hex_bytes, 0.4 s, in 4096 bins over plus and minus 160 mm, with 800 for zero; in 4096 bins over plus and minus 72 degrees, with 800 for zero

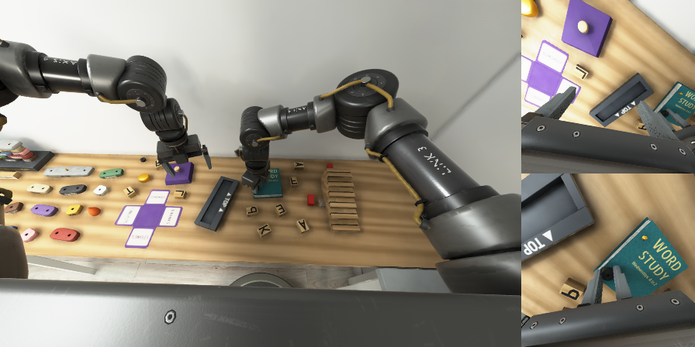R -14 563 359, 0 100 0, 52 0 86, 20. L -233 455 364, 0 100 0, 96 0 29, 110. Base. Camera 1401, 0 80 60, 100 0 0

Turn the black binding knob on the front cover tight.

7F88098027FB7FCD16E96800800800800800800000800800800
